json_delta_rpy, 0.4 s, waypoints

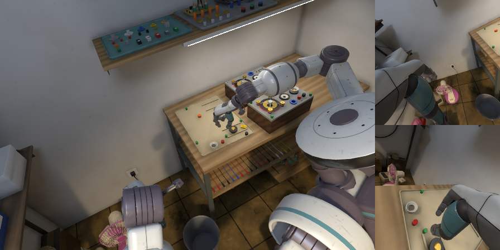R 688 -130 99, 0 -1 -100, 92 40 0, 14, tips 21 34 154, 23 82 155, 9 54 93. L 513 456 292, 0 0 -100, -100 0 0, 119, tips 21 14 152, 30 -130 154, 6 -130 154. Base. Camera 130 503 944, 59 -42 -69, -69 -71 -16

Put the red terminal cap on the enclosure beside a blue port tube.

{"right": {"position": {"x": -19.8, "y": 35.8, "z": -38.6}, "rotation": {"roll": 0.6, "pitch": -0.2, "yaw": 9.0}, "thumb": {"thumb_x": -0.1, "thumb_y": 0.1, "thumb_z": 0.0}, "index": {"index_x": -0.2, "index_y": -0.4, "index_z": -0.6}, "middle": {"middle_x": 0.0, "middle_y": 0.0, "middle_z": 0.1}}, "left": {"position": {"x": -0.3, "y": -0.4, "z": 0.3}}, "base": {"forward": 0.1, "left": 0.1, "turn_left": 0.0}}
